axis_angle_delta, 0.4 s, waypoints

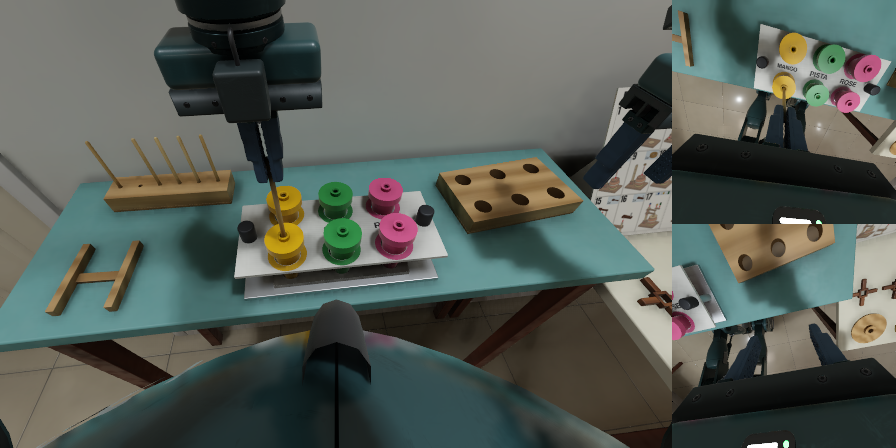R 368 -334 198, 0 0 -100, 12 -99 0, 68. L 345 69 223, 0 0 -100, 12 -99 0, 4. Base. Head 0 50. Camera 106 0 418, 64 0 -77, 0 -100 0

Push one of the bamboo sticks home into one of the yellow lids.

right position: 0.0 0.0 0.0
left position: 0.0 -0.1 -5.0; rotation: -0.98 -0.20 0.00 0.2; gripper: 0.0
base: 0.0 0.0 0.0
